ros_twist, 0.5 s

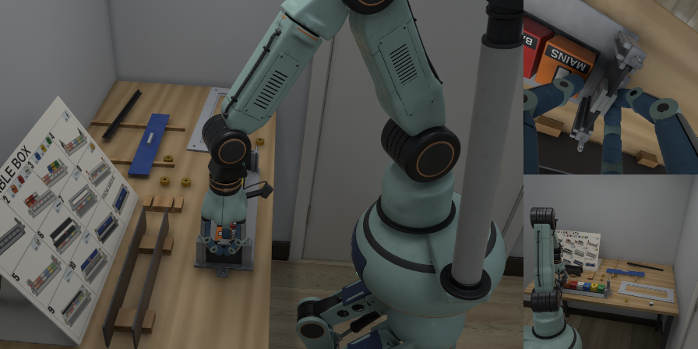R 342 125 864, 0 2 -100, 2 100 2, 23, tips 0 -38 148, 7 7 147, -8 7 147. Base. Camera 281 896 1620, -1 -80 -59, -100 -3 6

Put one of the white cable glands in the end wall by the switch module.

twist: {linear: {x: 0.000, y: 0.006, z: 0.044}, angular: {x: 0.00, y: 0.00, z: 0.00}}
gripper: {position: 0.023}
thumb: {thumb_x: 0.000, thumb_y: 0.010, thumb_z: -0.002}
index: {index_x: 0.005, index_y: -0.002, index_z: 0.000}
middle: {middle_x: -0.005, middle_y: -0.002, middle_z: 0.000}
cmd_vel: {linear: {x: 0.000, y: 0.000}, angular: {z: 0.000}}
